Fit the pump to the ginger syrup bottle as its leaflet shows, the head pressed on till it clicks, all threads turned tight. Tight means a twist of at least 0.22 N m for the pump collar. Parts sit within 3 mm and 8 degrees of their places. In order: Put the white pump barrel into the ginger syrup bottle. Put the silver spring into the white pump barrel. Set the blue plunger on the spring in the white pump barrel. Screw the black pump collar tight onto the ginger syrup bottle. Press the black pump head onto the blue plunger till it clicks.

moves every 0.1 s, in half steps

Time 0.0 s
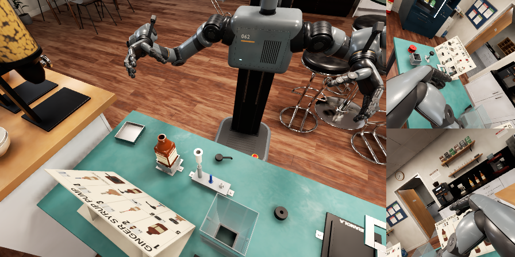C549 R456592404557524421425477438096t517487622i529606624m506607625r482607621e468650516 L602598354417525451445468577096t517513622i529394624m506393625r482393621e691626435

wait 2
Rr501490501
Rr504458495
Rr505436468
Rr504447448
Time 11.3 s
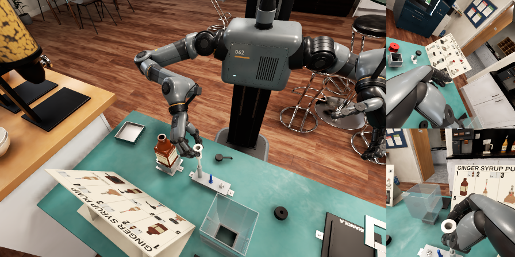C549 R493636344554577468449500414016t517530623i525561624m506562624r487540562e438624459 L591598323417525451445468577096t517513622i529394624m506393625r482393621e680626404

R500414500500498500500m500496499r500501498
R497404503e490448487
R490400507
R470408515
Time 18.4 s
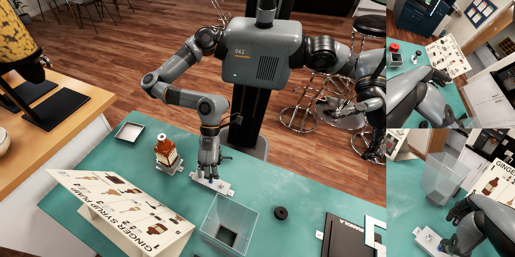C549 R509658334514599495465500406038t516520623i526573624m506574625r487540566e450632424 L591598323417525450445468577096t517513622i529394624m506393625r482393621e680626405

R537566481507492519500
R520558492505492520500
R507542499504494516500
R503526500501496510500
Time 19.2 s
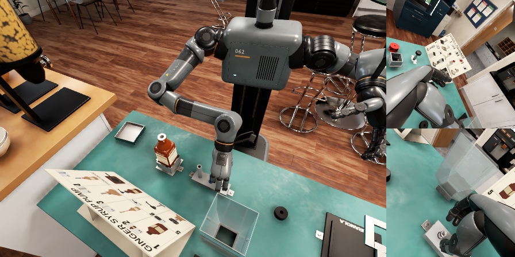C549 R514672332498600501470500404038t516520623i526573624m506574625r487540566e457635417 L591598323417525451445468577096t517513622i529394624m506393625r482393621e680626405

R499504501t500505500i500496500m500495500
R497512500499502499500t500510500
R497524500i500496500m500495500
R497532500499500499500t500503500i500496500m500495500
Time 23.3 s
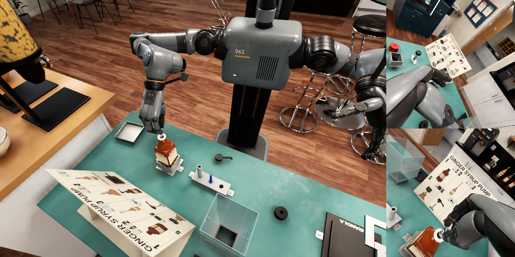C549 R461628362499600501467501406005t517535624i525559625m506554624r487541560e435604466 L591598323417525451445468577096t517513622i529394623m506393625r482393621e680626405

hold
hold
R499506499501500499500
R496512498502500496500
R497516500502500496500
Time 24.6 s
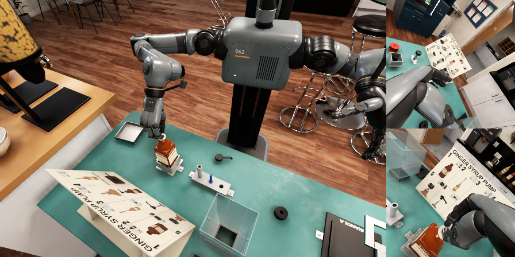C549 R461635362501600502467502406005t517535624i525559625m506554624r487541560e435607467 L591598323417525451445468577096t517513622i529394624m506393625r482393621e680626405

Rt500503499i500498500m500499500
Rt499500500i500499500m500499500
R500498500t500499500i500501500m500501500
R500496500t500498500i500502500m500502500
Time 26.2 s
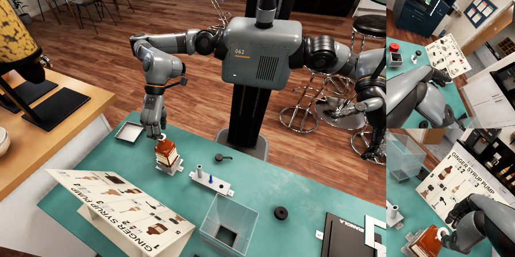C549 R462632361501600502467502406024t517526624i525567625m506567625r487540566e435606466 L591598323417525451445468577096t517513622i529394623m506393625r482393621e680626405

R543496476500498500500
R560520465
R570538458499498501500
R576544455
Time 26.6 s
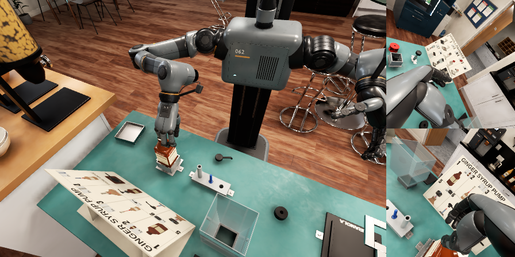C549 R475636354500600502467502405024t517526624i525567625m506567625r487540566e436612453 L591598323417525450445468577096t517513622i529394624m506393625r482393621e680626405

R578544457499498501500
R579542458
R580544457497498500500
R579544455
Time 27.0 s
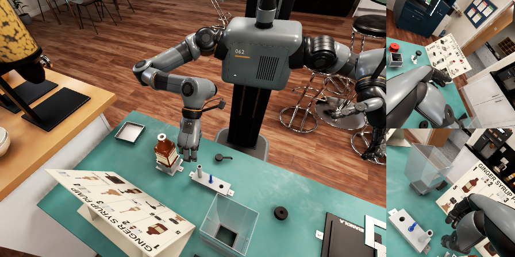C549 R492646344500600501469501405024t517526624i525567625m506567625r487540566e441621435 L591598323417525450445468577096t517513622i529394624m506393625r482393621e680626405

R572548459
R563556465
R544560477497498500500
R524556488
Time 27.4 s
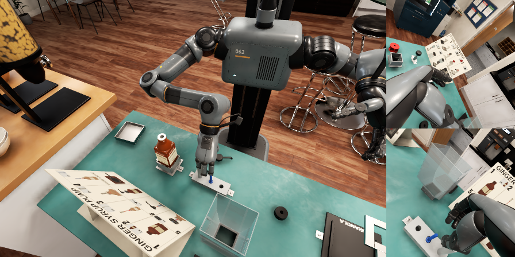C549 R503658337499600500469500405024t517526624i525567625m506567625r487540566e448629425 L591598323417525450445468577096t517513622i529394624m506393625r482393621e680626405

R510546496499498501500
R503532500
R500516500
R500506500
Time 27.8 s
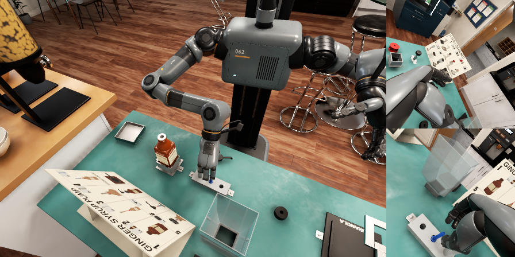C549 R504664337499600500470499405024t517526624i525567625m506567625r487540566e450632425 L591598323417525451445468577096t517513622i529394624m506393625r482393621e680626405

hold
hold
Rt500502500i500498500m500499500
R499506501
R499514501t501506499i500496499m500497499r500500499
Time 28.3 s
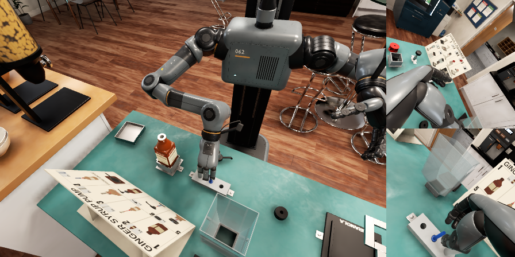C549 R504665337499600500470499405021t517528624i525565625m506566625r487540566e450632425 L591598323417525451445468577096t517513622i529394624m506393625r482393621e680626405

R497526500t500503500i500497500m500497500r500500501e498502504
R500532500t500503499i500498499m500498499r500500501
R500528500t500506498i500496499m500497499r500500499
R500520500t500501500i500499500m500499500r500500499
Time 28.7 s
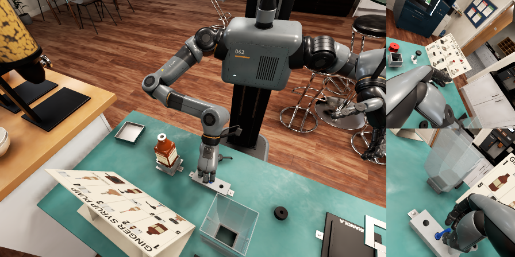C549 R504670337499600500470500405012t517534622i525561624m506563624r487540566e450633426 L591598323417525451445468577096t517513622i529394624m506393625r482393621e680626405

Rt500505499i500497500m500498500r500500498
R500502500t501507498i500496499m500496499r500500497
Rt500497500i500501500m500501500r500500501
Rt500495502m500501501
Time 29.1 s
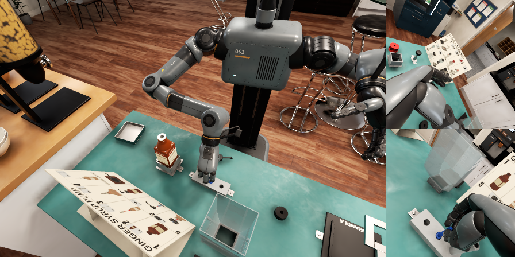C549 R504671337499600500470499405008t517536622i525560624m506561624r487540565e450634427 L591598323417525451445468577096t517513622i529394624m506393625r482393621e680626405

Rt499494502
hold
Rt500502500i500500501m500498500
Rt500505500i500496500m500495500
Rt500505500m500495500
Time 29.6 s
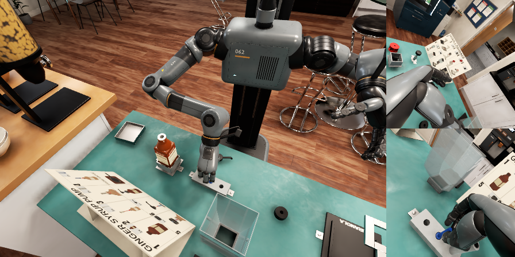C549 R504671337499600500470499405009t517534624i525560625m506559625r487540567e450634427 L591598323417525451445468577096t517513622i529394624m506393625r482393621e680626405

Rt500505500i499494500m500495500
Rt500504500i500495500m500494500
Rt500504500i500495500m500494500
Rt500501500m500499500
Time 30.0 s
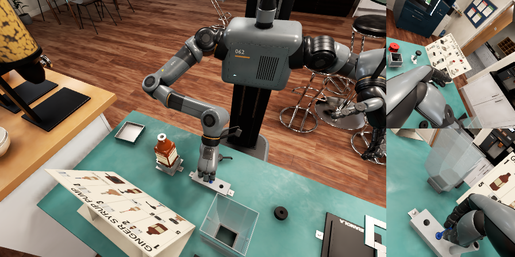C549 R504671337499600500470499405001t517537624i524556625m506554626r487540567e450634427 L591598323417525451445468577096t517513622i529394624m506393625r482393621e680626405

Rt501505498i500498499m500499498r500500499
Rt501506498r500500497
R500494500t501508498i500497499m500497499
R500484500t500505499r500500497
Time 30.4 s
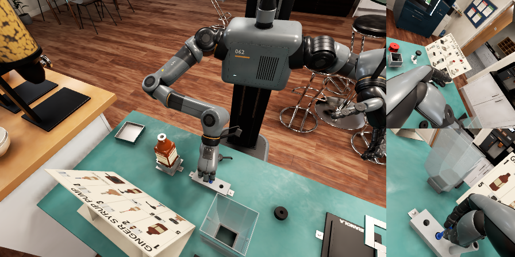C549 R504670337499600500470499405000t517539624i524556625m506555625r487540564e450634427 L591598323417525451445468577096t517513622i529394623m506393625r482393621e680626405

R499468501r500500497
R500452503r500501498
R496434504r500501498
R487418507
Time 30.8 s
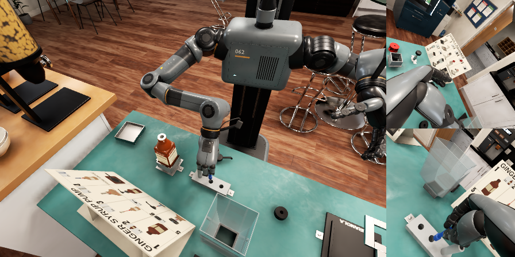C549 R503659338499600499470499405000t517538624i524556625m506554625r487541561e449631425 L591598323417525451445468577096t517513622i529394624m506393625r482393621e680626405

R476410512e480460505
R464414520e474454516
R450420528
R440430535t501506498i500496499
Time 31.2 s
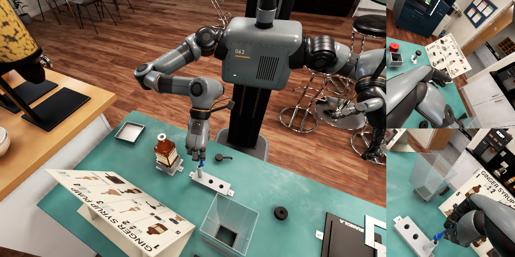C549 R494641343499600499470499405000t517538624i524555625m506554625r487541561e444622429 L591598323417525451445468577096t517513622i529394624m506393625r482393621e680626405

R432438539
R428442541r500500499
R427444542
R427444542
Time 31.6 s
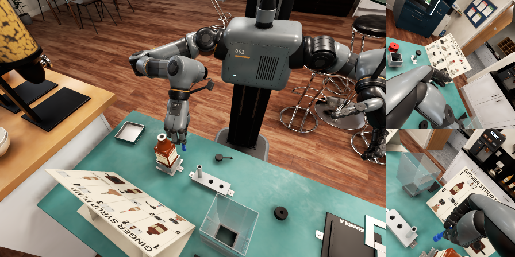C549 R479628352499600500470499405000t517539624i524555625m506554625r487541560e438614442 L591598323417525451445468577096t517513622i529394623m506393625r482393621e680626405

R428446541
R432450539501500501500e490458565
R440468535
R448488530
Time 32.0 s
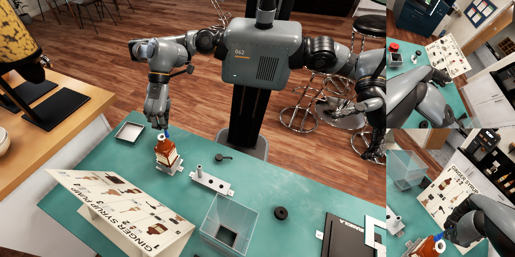C549 R466620360498600500470499404000t517539624i524555625m506554625r487541560e435607457 L591598323417525451445468577096t517513622i529394623m506393625r482393621e680626404

R461500520
R476506512
R487506507
hold
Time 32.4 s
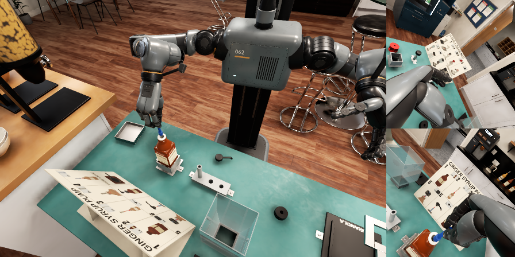C549 R461620362498600500470500404000t517539624i524555625m506554625r487541560e435605464 L591598323417525451445468577096t517513622i529394624m506393625r482393621e680626404

hold
R501504501494500500500
R501510501489500500500
R500514503490500498500
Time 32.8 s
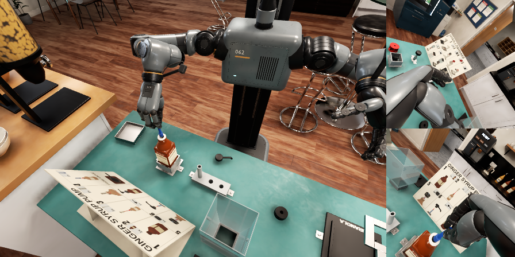C549 R462622362498600496471495405000t517539624i524555625m506554625r487541560e435606466 L591598323417525451445468577096t517513622i529394624m506393625r482393621e680626404

R501516501
R500518500
R500518500
R500514500
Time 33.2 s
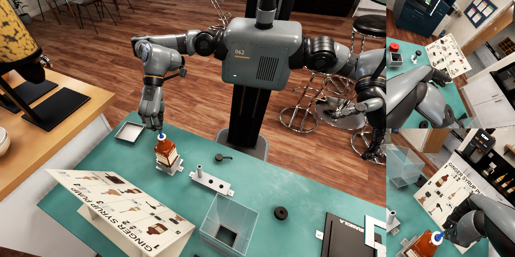C549 R462626362499600495471495405000t517539624i524555625m506554625r487541560e436608468 L591598323417525451445468577096t517513622i529394623m506393625r482393621e680626404

R500512500
hold
hold
hold
Rt500503499i500498499m500498499
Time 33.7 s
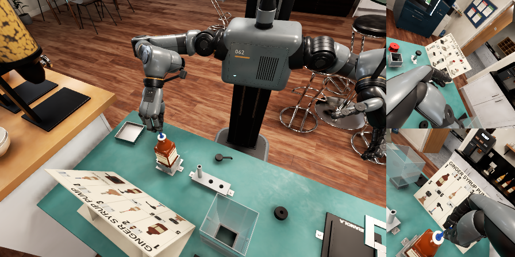C549 R461627362499600495471495405000t517539624i524555625m506554625r487541560e436609468 L591598323417525451445468577096t517513622i529394624m506393625r482393621e680626404

R500498500t500499500i500499500m500499500
R500496500i500501500m500501500
Rt500499500i500502500m500502500
R500498500t500498500i500503500m500503500
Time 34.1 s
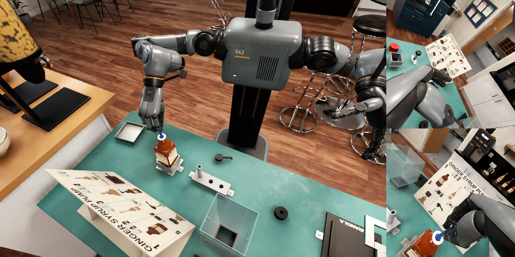C549 R461626362499600495471495405003t517537624i524556625m506555625r487541560e436609468 L591598323417525451445468577096t517513622i529394624m506393625r482393621e680626404

R500498500t500497500i500503500m500504500
Rt500492500i501509500m500510500r500499503
Rt500490500i501511500m500512500r500499504
Ri501509500r500499505
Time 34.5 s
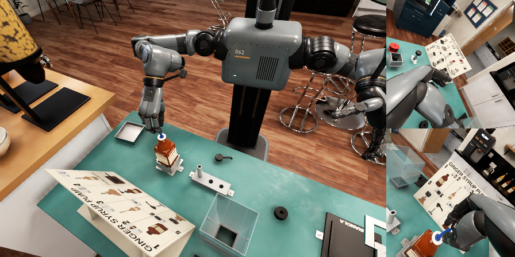C549 R461626362499600495471495405018t517530624i525564625m506564625r487540562e436609468 L591598323417525451445468577096t517513622i529394624m506393625r482393621e680626404

Rm500504500r500500504
hold
R500498500i500500499
R500492500t500494500i500505500m500506500r500500501
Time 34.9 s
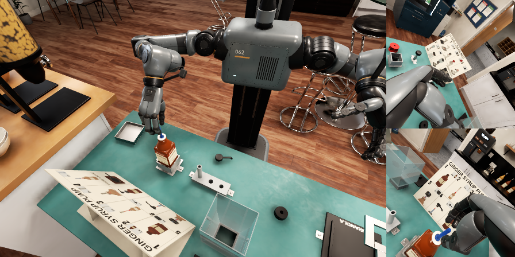C549 R461626362499600495471495405026t517526624i525569625m506568625r487540566e436609468 L591598323417525451445468577096t517513622i529394624m506393625r482393621e680626404

R501480501t500489500i501511500m500511500
R501462501499500501500t500484500i501515500m500516499e499478496
R506450497497500503500i501512500
R529456487489500505500
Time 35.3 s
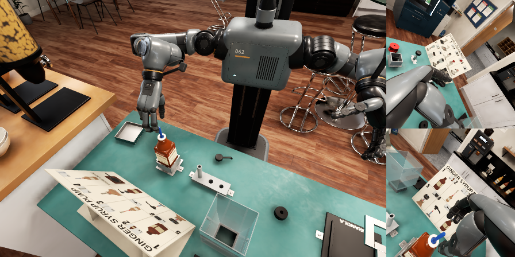C549 R462619362498600494471493405055t517512624i527582625m506583625r487540567e435605467 L591598323417525451445468577096t517513622i529394624m506393625r482393621e680626405

R553474475480498508500
R559496472479498507500
R552512473479498504500
R547520477480498502500e504550466
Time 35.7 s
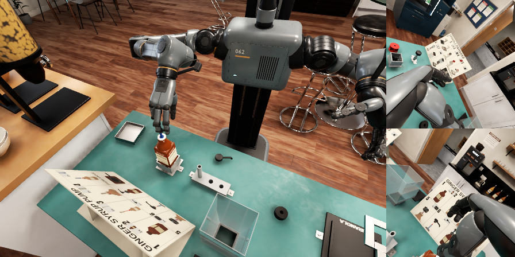C549 R473617356493598479472478406060t516509624i527585625m506585624r487540567e435606461 L591598323417525451445468577096t517513622i529394624m506393625r482393621e680626405

R546518479482498504500e516614441
R543518479483498502500e542662422
R539518480483500500500e560654429
R537518481483500500500e559612452
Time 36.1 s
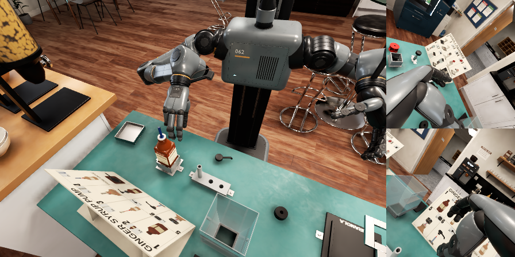C549 R482620351493594466474465410060t516509624i527585625m506585624r487540567e443634448 L591598323417525451445468577096t517513622i529394624m506393625r482393621e680626405

R540518481484500501500e543568473
R554522473480498499500e533544482
R572530462473496498500
R583538457470496495500
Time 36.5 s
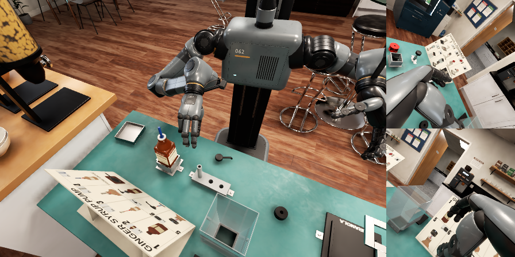C549 R494625344494587452475452416060t516509624i527585625m506585624r487540567e451646443 L591598323417525451445468577096t517513622i529394623m506393625r482393621e680626405

R585538456473496492500
R586536454479494490500
R585534453485494490500
R585536453490494490500e546524459
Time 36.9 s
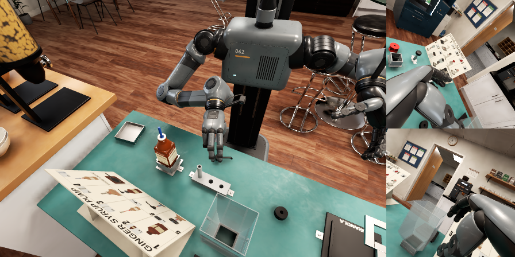C549 R512633334501579439474441423060t516509624i527585625m506585624r487540567e461655436 L591598323417525450445468577096t517513622i529394624m506393625r482393621e680626405

R585536453493494490500e545518455
R585534450499494490500e551514449
R585532450506494492500e557508443
R585532450513494493500e560498438
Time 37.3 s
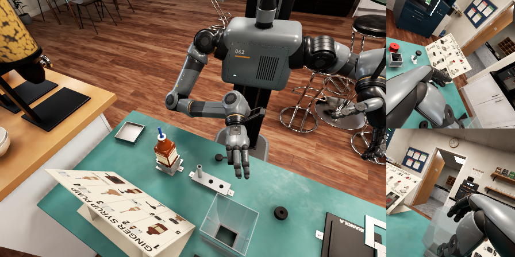C549 R531640324509578439473442423060t516509624i527585625m506585624r487540567e472657425 L591598323417525450445468577096t517513622i529394624m506393625r482393621e680626405

R586534451518494496500e561492434
R588532450523494498500e567482431
R586532449527496499500e561464425
R586538451531496504500e546438418
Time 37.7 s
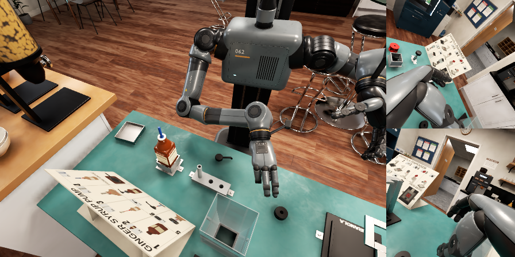C549 R549648313512587452475456414060t516509624i527585625m506585624r487540567e486653410 L591598323417525450445468577096t517513622i529394624m506393625r482393621e680626405

R578546454534496507500e538422418
R562560461535496508500e544436436
R543570470535496508500e553460458
R526570481535496511500
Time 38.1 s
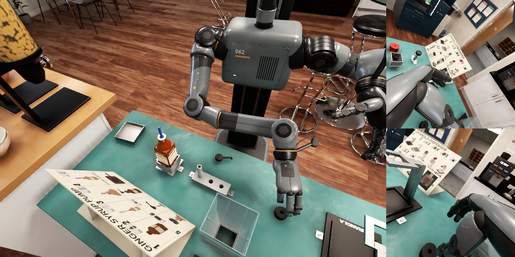C549 R563661305508597476479478405060t516509624i527585625m506585624r487540567e496641397 L591598323417525450445468577096t517513622i529394624m506393625r482393621e680626405

R513562490535498511500
R504544496531498509500
R502526496524498508500
R500512497513500505500
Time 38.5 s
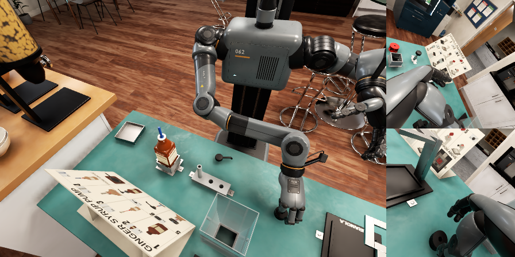C549 R565671304500600498481498402060t516509624i527585625m506585624r487540567e505636393 L591598323417525450445468577096t517513622i529394624m506393625r482393621e680626405

R500502500504500502500
hold
hold
R497508500t500503500i500499500m500498501
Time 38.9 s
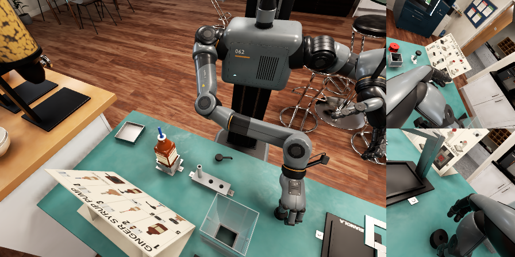C549 R565671304500600500481500402060t516509624i527585625m506585624r487540567e506636393 L591598323417525451445468577096t517513622i529394624m506393625r482393621e680626405

R496518501t500505500i500496500m500495501
R493534504m500495500
R490546504t500503500i500496500m500496500
R491546503i500500499
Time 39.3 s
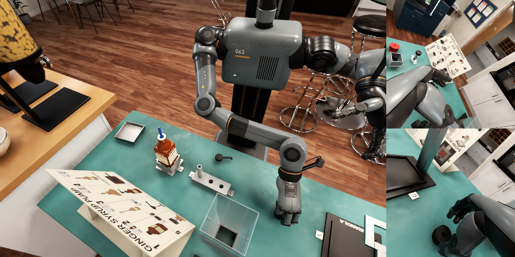C549 R563678304500600500481500402051t517513624i527581625m506580625r487540567e506639394 L591598323417525451445468577096t517513622i529394624m506393625r482393621e680626405

R497536503t501506499i500498499m500497499r500500498
R501528501t500501500i500499500m500499500r500501500
R500522500t500505499i500495500m500497499r500500499
R500512500t500498500i500499500m500501500r500500501
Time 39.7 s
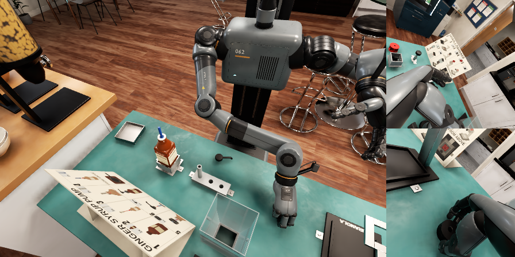C549 R563684305500600500481500402046t517516623i526579625m506578624r487541566e506641396 L591598323417525451445468577096t517513622i529394624m506393625r482393621e680626405

Rt500498500m500501500
hold
hold
Rt500503500i500497500m500498500
Rt500505500i500495500m500495500
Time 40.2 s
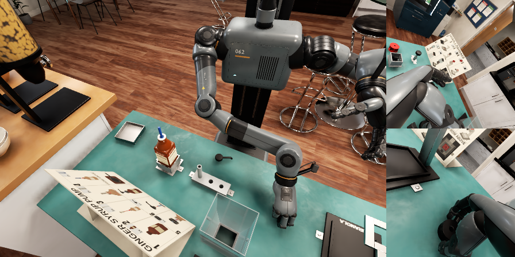C549 R563685305500600500481500402047t517515623i526579624m506579624r487540567e506641396 L591598323417525451445468577096t517513622i529394624m506393625r482393621e680626405

hold
Rt500504500i500496500m500495500
Rt500504500i500496500m500495500
Rt500499500i500496500
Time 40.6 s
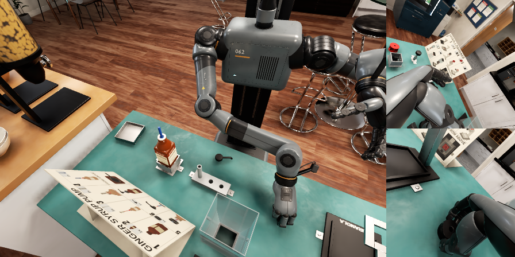C549 R563685305500600500481500402037t517519624i526573624m506573625r487540567e506641396 L591598323417525451445468577096t517513622i529394624m506393625r482393621e680626405

Rt500501500i500501500m500499500
Rt500505499i500499500m500499499r500500499
Rt501511499i500498500m500498499r500500497
Rt501511498i500496499m500496498
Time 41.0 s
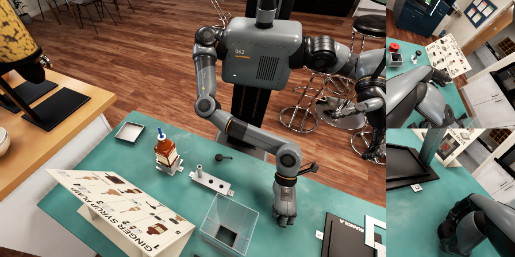C549 R563685305500600500481500402036t517521623i526573625m506573624r487540565e506641396 L591598323417525451445468577096t517513622i529394624m506393625r482393621e680626405

Rt501511498i500494499m500494499r500500497
Rr500500497
R499498501r500500497
R499490501r500500497
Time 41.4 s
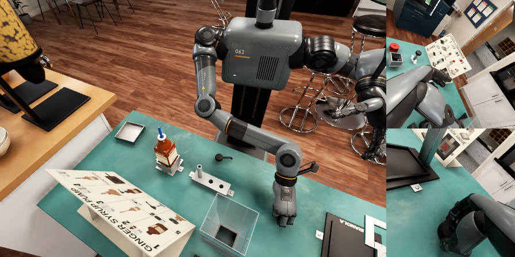C549 R563685305500600500481500402035t517521623i526573624m506572625r487540561e506641396 L591598323417525451445468577096t517513622i529394624m506393625r482393621e680626405

R500480500
R499462501492494497500r500501497
R494444506482486495500e452500504
R487424510475474494500e428500511
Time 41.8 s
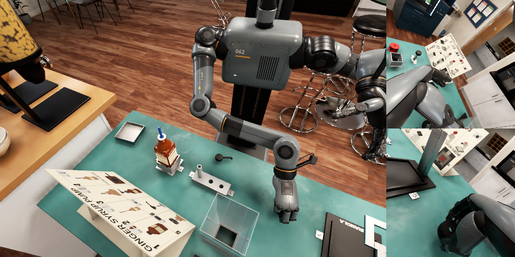C549 R562675305502600491488491401035t517521623i526573624m506572625r487541558e501641396 L591598323417525451445468577096t517513622i529394624m506393625r482393621e680626405

R480412514470466495500r500501498
R467408520468460498500
R458410526465458500500
R448416533464458506500
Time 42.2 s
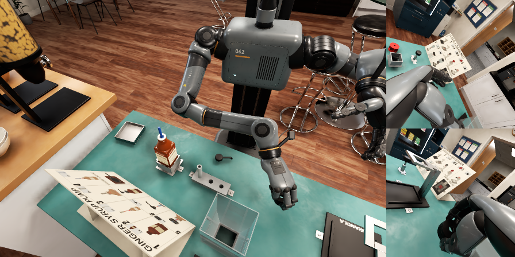C549 R556656309509595469517468407035t517521623i526573624m506572625r487542556e482641402 L591598323417525451445468577096t517513622i529394624m506393625r482393621e680626405

R438426539464458509500e393480552
R428436543466458513500
R421446547468460519500
R418456550471462525500
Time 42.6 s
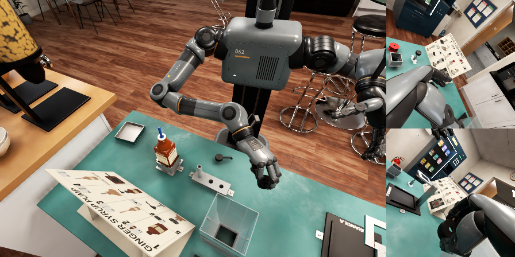C549 R540642319510586449548451427035t517521623i526573624m506572625r487542556e460636414 L591598323417525451445468577096t517513622i529394623m506393625r482393621e680626405

R415464550474462528500
R415468550479464531500
R417468549485464534500
R417468549493464537500
